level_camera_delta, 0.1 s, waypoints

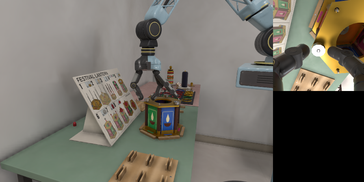R 47 188 766, -1 100 1, 100 1 1, 31, tips 0 -28 176, 30 125 157, 0 27 178, -30 121 160. Camera 357, 0 21 98, 100 0 0

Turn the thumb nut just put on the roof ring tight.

R500502501500502500491t500505500i500499501m500495500r500504496
